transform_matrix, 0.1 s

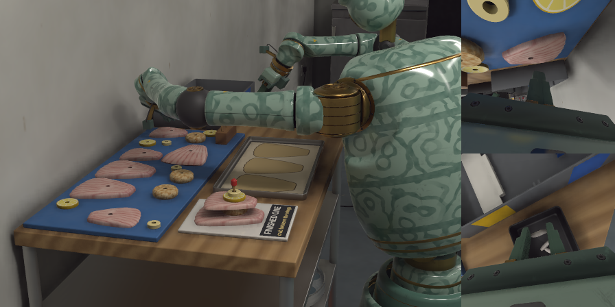R 710 -197 64, 55 11 -83, 20 -98 0, 29. L 768 151 66, 44 -63 -64, 90 28 33, 0. Base. Camera -657 1432 601, 64 -70 -32, -74 -67 -1
right matrix: 0.813 0.202 0.546 0.710 0.168 -0.979 0.113 -0.197 0.557 0.000 -0.830 0.064; gripper: 0.029
left matrix: 0.030 0.899 0.436 0.768 0.722 0.282 -0.632 0.151 -0.691 0.334 -0.641 0.066; gripper: 0.000
base: 0.000 0.000 0.000

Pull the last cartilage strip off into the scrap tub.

right matrix: 0.812 0.203 0.547 0.710 0.169 -0.979 0.114 -0.195 0.559 0.000 -0.829 0.043; gripper: 0.024
